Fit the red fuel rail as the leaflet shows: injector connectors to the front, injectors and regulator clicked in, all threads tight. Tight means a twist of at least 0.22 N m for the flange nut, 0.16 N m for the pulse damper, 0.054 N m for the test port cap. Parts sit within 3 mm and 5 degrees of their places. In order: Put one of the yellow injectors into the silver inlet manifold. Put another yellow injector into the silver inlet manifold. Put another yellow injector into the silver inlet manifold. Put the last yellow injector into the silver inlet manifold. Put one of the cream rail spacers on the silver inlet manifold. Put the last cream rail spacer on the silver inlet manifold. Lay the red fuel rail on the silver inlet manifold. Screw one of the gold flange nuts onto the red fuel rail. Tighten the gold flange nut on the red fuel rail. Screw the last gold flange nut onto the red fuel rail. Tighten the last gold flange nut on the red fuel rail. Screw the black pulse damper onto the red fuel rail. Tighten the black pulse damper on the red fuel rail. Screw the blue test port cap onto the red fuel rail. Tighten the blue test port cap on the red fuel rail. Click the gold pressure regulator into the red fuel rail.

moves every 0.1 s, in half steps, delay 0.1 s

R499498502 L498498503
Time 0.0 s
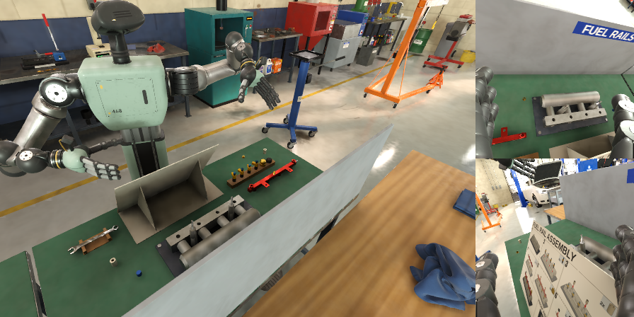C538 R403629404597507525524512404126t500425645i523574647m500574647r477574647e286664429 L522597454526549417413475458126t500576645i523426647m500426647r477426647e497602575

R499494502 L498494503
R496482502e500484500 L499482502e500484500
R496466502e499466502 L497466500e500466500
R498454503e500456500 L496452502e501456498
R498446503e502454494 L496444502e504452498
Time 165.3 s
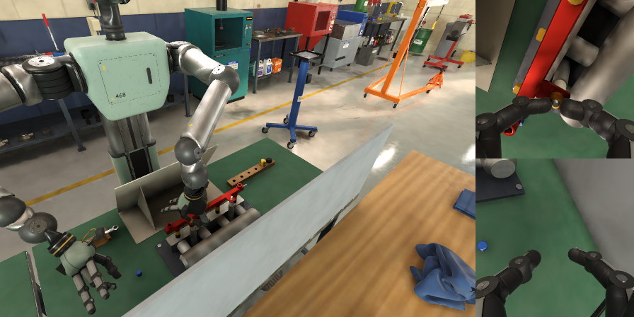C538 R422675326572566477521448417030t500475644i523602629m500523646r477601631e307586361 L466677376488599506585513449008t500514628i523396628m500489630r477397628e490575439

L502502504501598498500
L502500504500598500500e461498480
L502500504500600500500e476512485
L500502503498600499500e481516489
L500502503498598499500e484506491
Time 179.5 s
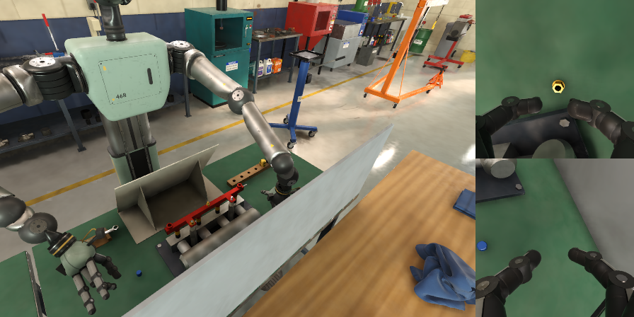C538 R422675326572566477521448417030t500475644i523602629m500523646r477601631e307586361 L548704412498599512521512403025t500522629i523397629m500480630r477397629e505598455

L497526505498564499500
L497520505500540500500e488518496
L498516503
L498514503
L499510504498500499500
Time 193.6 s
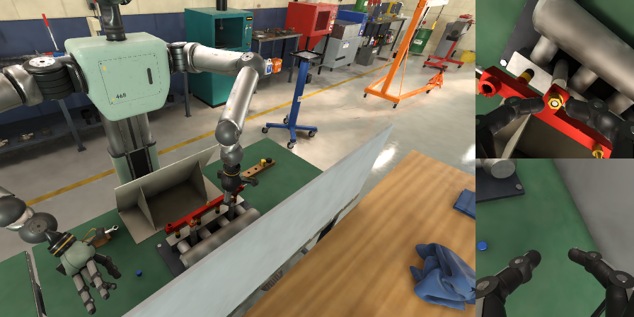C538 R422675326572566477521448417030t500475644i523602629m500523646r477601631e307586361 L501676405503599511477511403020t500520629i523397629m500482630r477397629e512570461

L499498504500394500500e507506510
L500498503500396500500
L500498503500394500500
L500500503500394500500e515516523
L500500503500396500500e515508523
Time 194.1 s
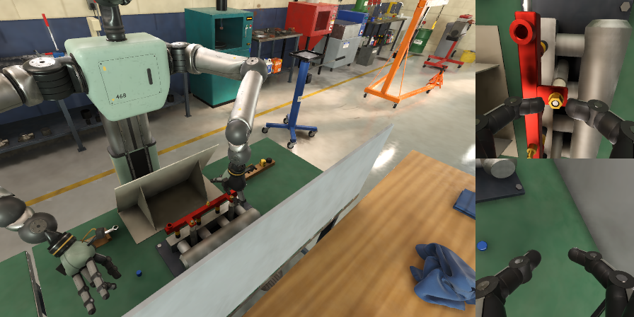C538 R422675326572566477521448417030t500475644i523602629m500523646r477601631e307586361 L501676405492599508569512429020t500520629i523397629m500482630r477397629e516575467

L500498503500394500500
L499498504499394502500
L499498504499394502500e517520532
L499500504500396500500
L500500503500396500500
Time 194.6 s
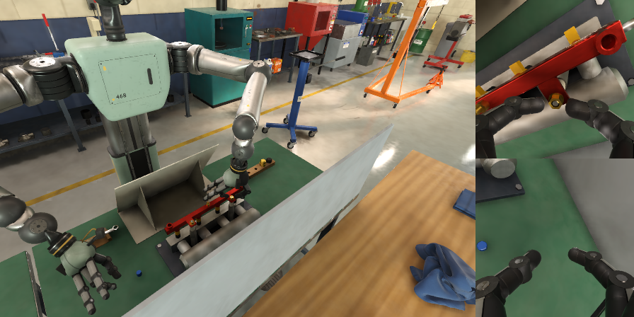C538 R422675326572566477521448417030t500475644i523602629m500523646r477601631e307586361 L501676405488599497597512520020t500520629i523397629m500482630r477397629e521580476

L500500503500394500500
L500498503500394500500
L498498503499394502500
L500498503500396500500e500504503
L499498504500394500500e496492488
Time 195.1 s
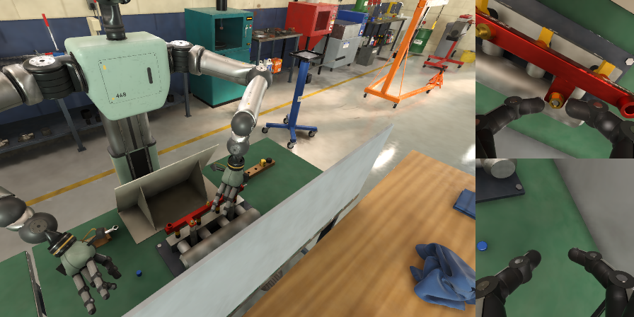C538 R422675326572566477521448417030t500475644i523602629m500523646r477601631e307585361 L501676405495599488535513593020t500520629i523397629m500482630r477397629e523586482

L499498502498418499500
L500500503500460500500
L500500503
hold
hold
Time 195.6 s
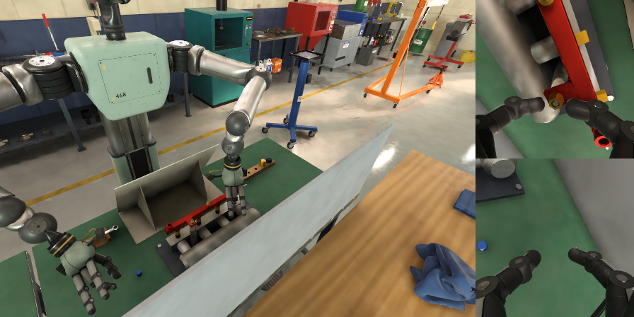C538 R422675326572566477521448417030t500475644i523602629m500523646r477601631e307585361 L501676405502599488479512597020t500520629i523397629m500482630r477397629e522586480

L499498504498500499500t500497500m500503500
Lt500495500m500505500
L499498504
Lt500496500m500505500
Lt500497500m500505500
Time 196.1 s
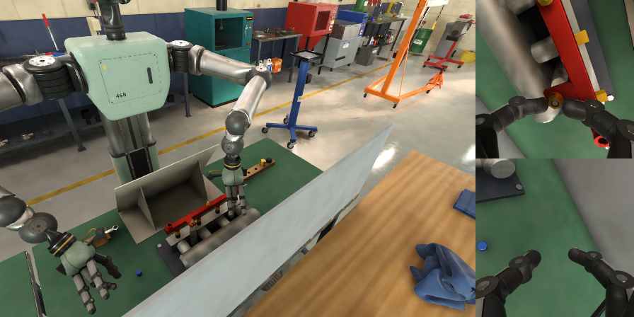C538 R422675326572566477521448417030t500475644i523602629m500523646r477601631e307585361 L501676405503599487479513597012t500516629i523397629m500486630r477397629e523586480

L500498503t500497500m500505500
Lt500496500m500499500
Lt500499499i500501501m500503498r500501501
Lt500498498i500504503m500506497r500504503
Lt500498498i500505505m500507497r500505504
Li500498498r500498498
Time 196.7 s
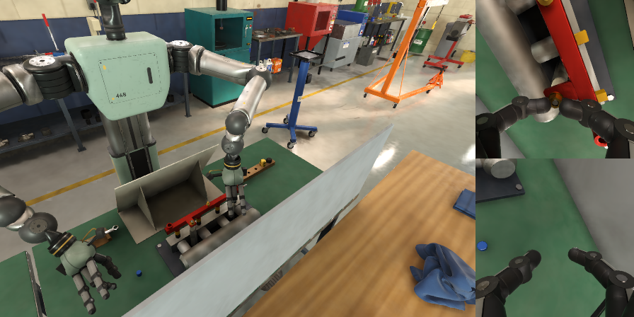C538 R422675326572566477521448417030t500475644i523602629m500523646r477601631e307585361 L501676405503599487479513597007t500514629i523400631m500489631r477400631e523586481

Lr500497497
hold
hold
hold
Lr500500501
hold
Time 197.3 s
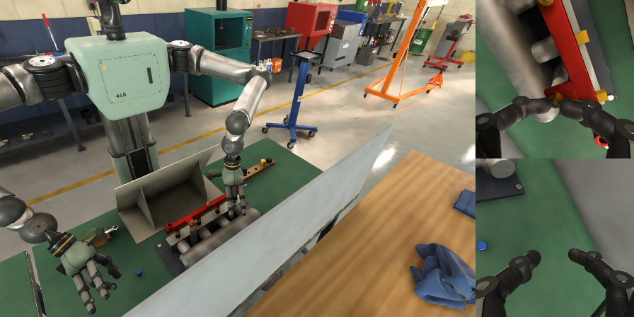C538 R422675326572566477521448417030t500475644i523602629m500523646r477601631e307585361 L501676405503599487479513597007t500514629i523397628m500489631r477398628e523586480

hold
hold
hold
L499500504500542500500e502490501
L499500504500586500500
L499500504500600500500
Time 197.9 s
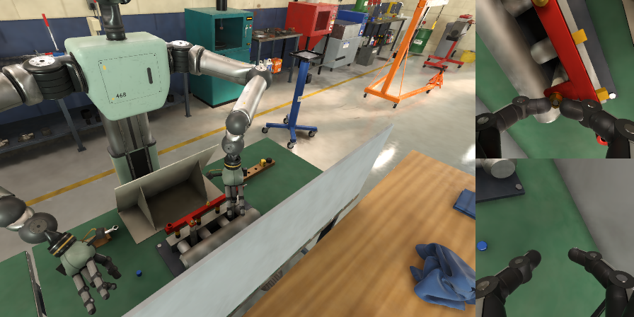C538 R422675326572566477521448417030t500475644i523602629m500523646r477601631e307586361 L501676405501599487492513599007t500514629i523397628m500489630r477398630e523585481

L499500504500602500500e499482492
L499500504500602500500
L499500504500602500500
L500500503500600500500e490478473
Re508498496 L500500503500600500500
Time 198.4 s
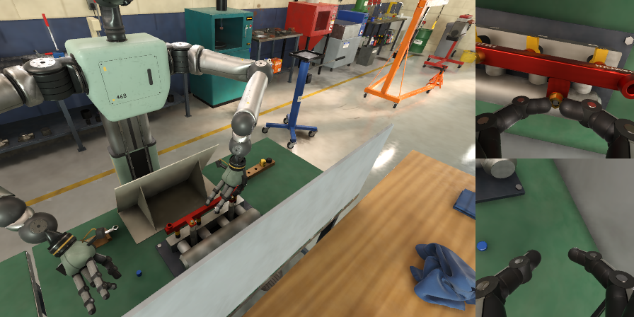C538 R422675326572566477521448417030t500475644i523602629m500523646r477601631e307586361 L501676405491599491576513564007t500514629i523397628m500489631r477398630e522580479

L500500503500600500500
L500500503500600500500
L500500503500602500500
L500500503500602500500
L500502503498600499500
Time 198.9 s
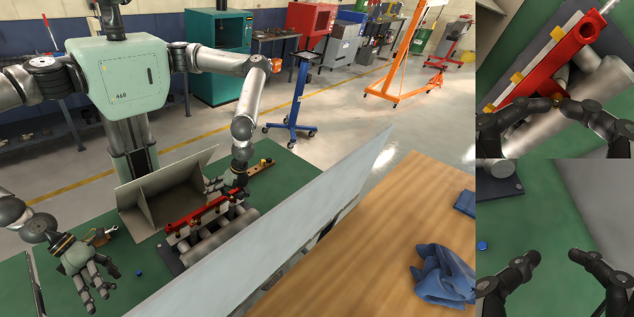C538 R422675326572566477521448417030t500475644i523602629m500523646r477601631e307586361 L501676405488599503596513475007t500514628i523397628m500489631r477398630e518573470

L500502503498602499500r500497497
L499500504500600500500
L500500503500600500500r500497497e471472465
L499500504500602500500r500497497e476484471
L498500503500602500500
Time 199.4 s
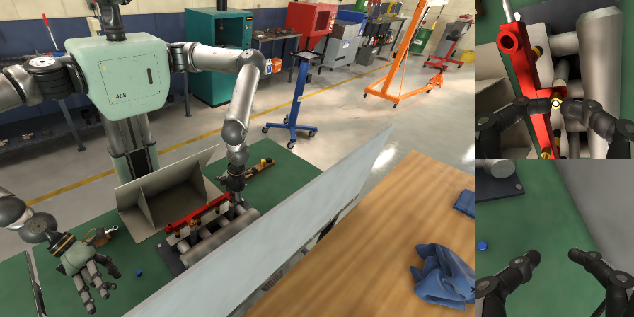C538 R422675326572566477521448417030t500475644i523602629m500523646r477601631e307586361 L501676405495599511535512407007t500514628i523397628m500489631r477397629e511566461

L498502503500600500500e491496489
L498500503500600500500e496500495
L498500503500602500500e502504501
L498502503500600500500
L498502503500600500500
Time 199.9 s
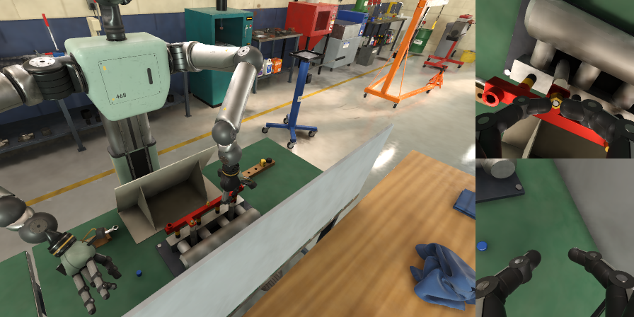C538 R422675326572566477521448417030t500475644i523602629m500523646r477601631e307586361 L501676405507599510443512419007t500514628i523397628m500489631r477395627e510564459

L498500503500600500500e504492508
L498500503500600500500
L498502506499600502500
L498502506499602502500
L498502506500594500500
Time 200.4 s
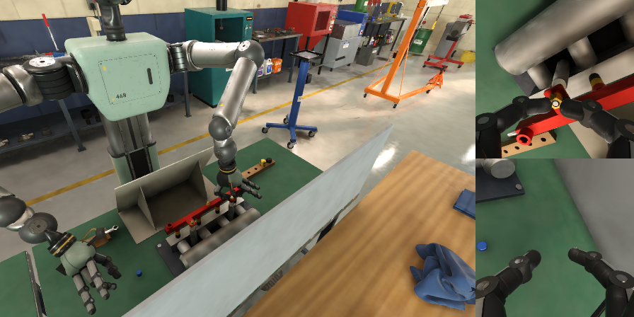C538 R422675326572566477521448417030t500475644i523602629m500523646r477601631e307586361 L501676405513599500401513500007t500514628i523397628m500489631r477395627e510559462

L499500504500556500500
L499500504500518500500
hold
hold
Lt500499500m500503499r500499499
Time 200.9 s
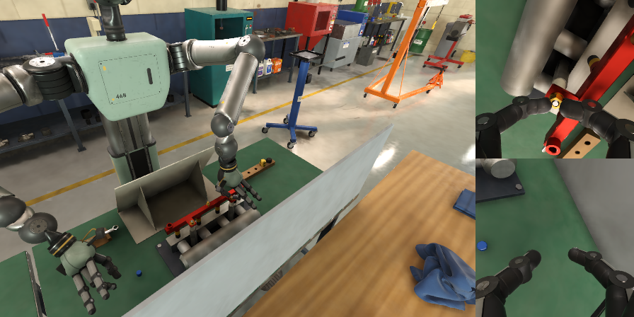C538 R422675326572566477521448417030t500475644i523602629m500523646r477601631e307586361 L501676405512599494411513543007t500514628i523397628m500489631r477395627e511556463

Lt500500499m500501500r500499500
Lt500501500m500499500
hold
L499500504499500502500t500502500m500498500
Lt500502500m500498500
Lt500505500m500494500r500500501
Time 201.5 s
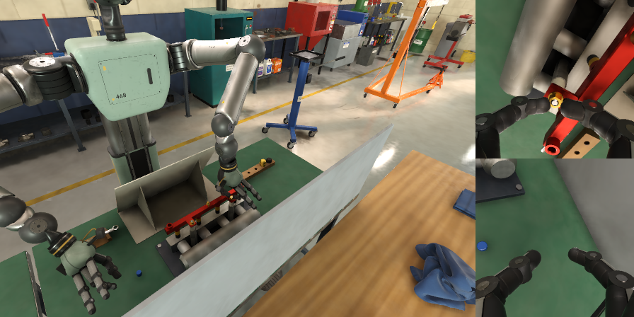C538 R422675326572566477521448417030t500475644i523602629m500523646r477601631e307586361 L501676405511599494411513543010t500515628i523397628m500488631r477395627e511556464

Lm500494500r500502502
Li500501501r500502502
Lt500501501m500498500
Lr500501501
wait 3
L502498501500476500500
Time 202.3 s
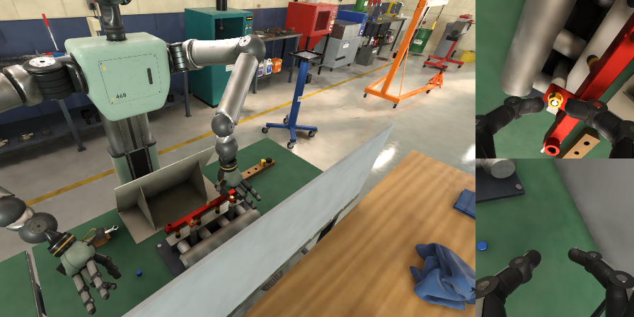C538 R422675326572566477521448417030t500475644i523602629m500523646r477601631e307586361 L501676405511599494411513543020t500520629i523398629m500482631r477397629e511556464

L502498501500434500500
L499500502500404500500
L499500502500394500500
L500498503500394500500
L500498503500394500500
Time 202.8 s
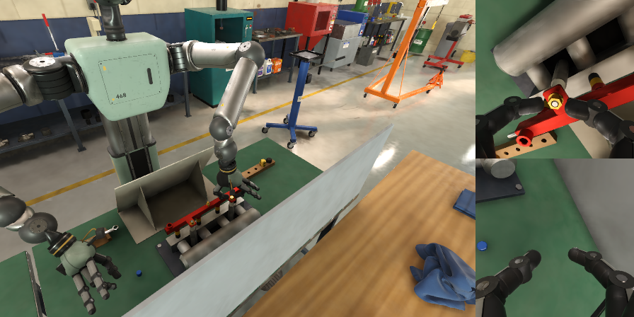C538 R422675326572566477521448417030t500475644i523602629m500523646r477601631e307586361 L501677405512599502402512482020t500519629i523398629m500482631r477397629e511561461

L499498504500394500500
L499500504500394500500
L500500503500394500500e501530496
L500498503500396500500
L500498503500394500500e503516502
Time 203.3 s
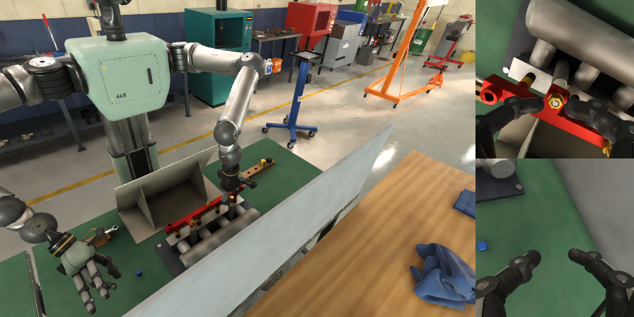C538 R422675326572566477521448417030t500475644i523602629m500523646r477601631e307586361 L501677405504599511463512408020t500519629i523398629m500482631r477397629e512570461

Re504502498 L499500504500396500500e504508505
L500498503500396500500
L499498504500394500500e518518523
L500498503500394500500e518510523
L500500503500394500500
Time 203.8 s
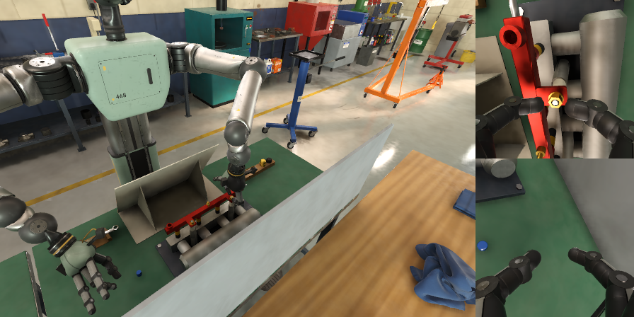C538 R422675326572566477521448417030t500475644i523602629m500523646r477601631e307586361 L501676405492599510558512420020t500519629i523398629m500482631r477397629e515574465

L500498503500394500500
L499500504500392500500
L500498503499394502500e519522533
L500498503499396502500
L499498504500396500500
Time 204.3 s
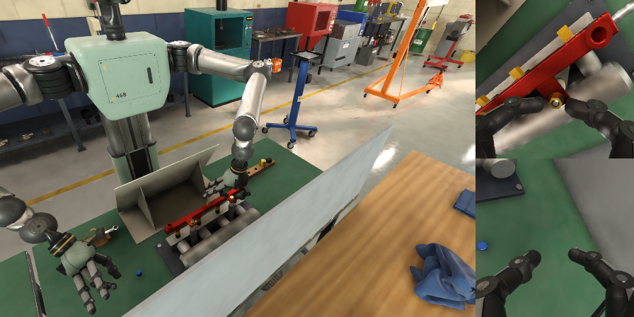C538 R422675326572566477521448417030t500475644i523602629m500523646r477601631e307586361 L501676405487599499599513507020t500519629i523398629m500482631r477397629e520580475

L499500504500394500500
L500500503500394500500
L500498503500394500500e504516512
L499498504500394500500
L498498503500394500500e500498500
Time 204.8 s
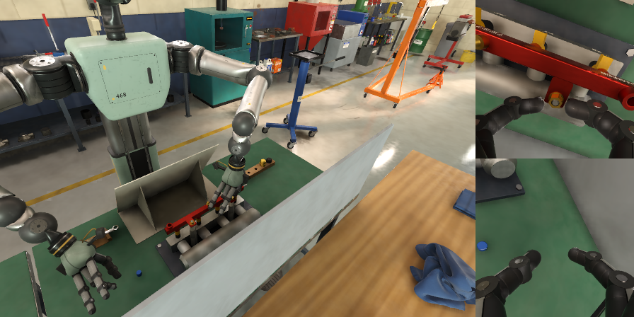C538 R422675326572566477521448417030t500475644i523602629m500523646r477601631e307586361 L501676405494599489547513587020t500519629i523398629m500482631r477397629e523586481

L499498502500418500500
L499498502498460499500
hold
hold
hold
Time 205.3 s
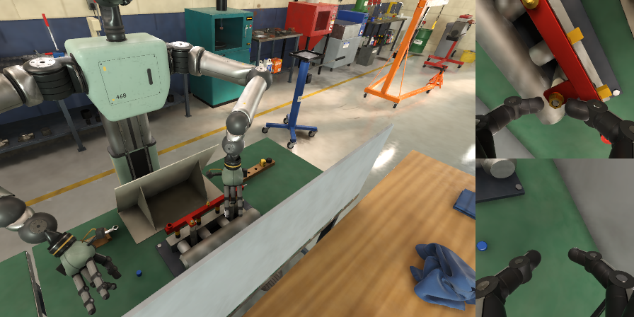C538 R422675326572566477521448417030t500475644i523602629m500523646r477601631e307586361 L501676405502599487491513599020t500519629i523398629m500482631r477397629e523586481

Lt500496500m500503500
L500500503500502503500t500495500m500505500
Lt500495500m500505500
Lt500496500m500505500
Lt500497500m500505500
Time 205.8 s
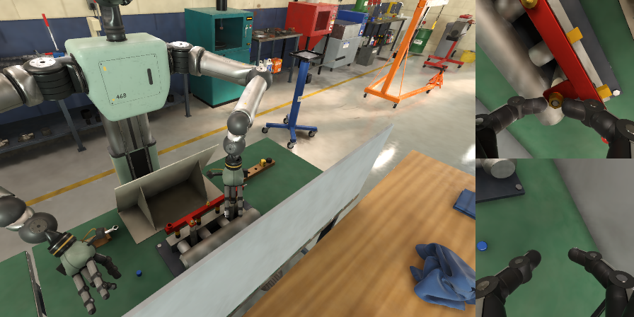C538 R422675326572566477521448417030t500475644i523602629m500523646r477601631e307586361 L501677405500599487492513599012t500516629i523398629m500486631r477397629e523586481

Lt500502500m500505500
Lt500500499m500502499
Lt500498498i500503503m500505497r500503503
Lt500497498i500505504r500505504
Lt500496498i500506505r500506505
Lr500505504
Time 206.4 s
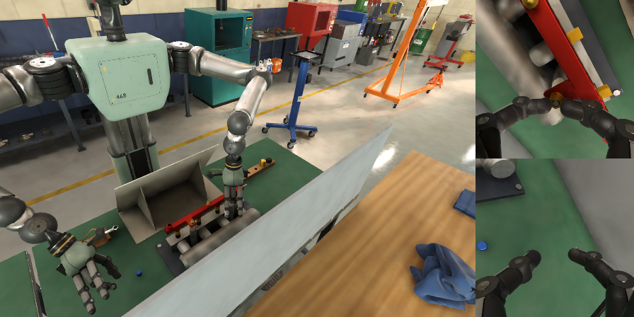C538 R422675326572566477521448417030t500475644i523602629m500523646r477601631e307586361 L501677405500599487492513599008t500515629i523400631m500489630r477400631e523586481

Li500504503m500505498r500504503
Li500493494r500493494
Li500493494r500493494
Lr500493494
hold
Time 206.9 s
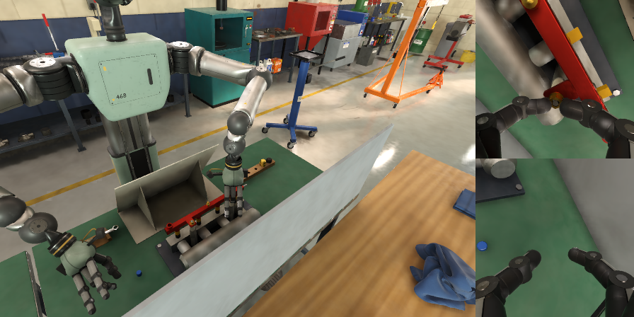C538 R422675326572566477521448417030t500475644i523602629m500523646r477601631e307586361 L501676405500599487492513599008t500514629i523399631m500489630r477399631e523586481

hold
hold
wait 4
L500500503500544500500e499488494
L500500503500590500500
L500500503500606500500
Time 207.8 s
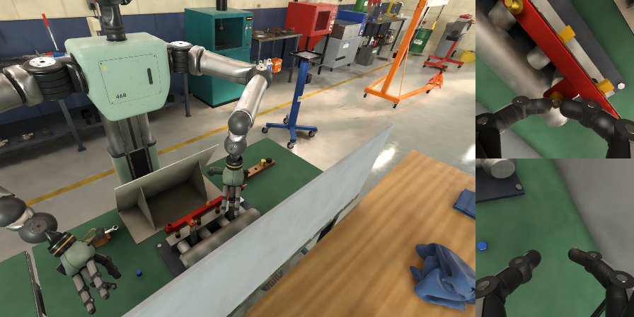C538 R422675326572566477521448417030t500475644i523602629m500523646r477601631e307586361 L501676405497599488516513598007t500514629i523397629m500489630r477396628e523585481

L499500504500608500500
L499500504500606500500e492474477
L499500504498608499500
L499500504498608499500
L500500503500608500500
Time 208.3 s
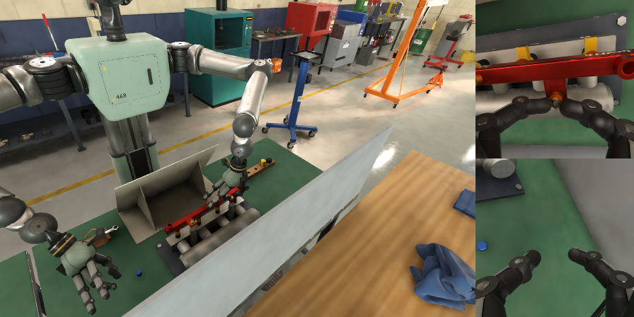C538 R422675326572566477521448417030t500475644i523602629m500523646r477601631e307586361 L501677405488599495592513537007t500514629i523397629m500489630r477396628e522579478

L500500503500606500500
L499500504500608500500e478472458
L501500506498608499500
L502500504498606499500
L502500504501606498500e470470456
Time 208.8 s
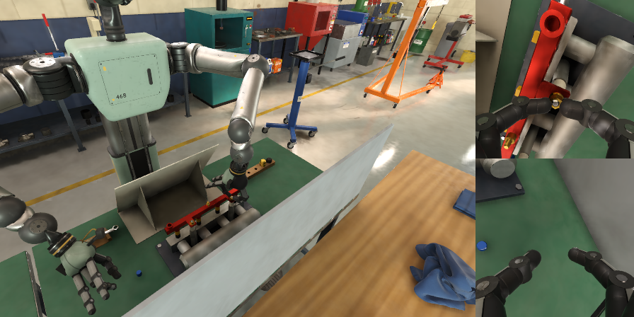C538 R422675326572566477521448417030t500475644i523602629m500523646r477601631e307586361 L501677405490599507580512441007t500514629i523397629m500489630r477396628e517572468

L502500504501606498500
L500500503500608500500
L499500504499608502500e482482480
L499502504497608500500e489492488
L499502504498608499500e495498494
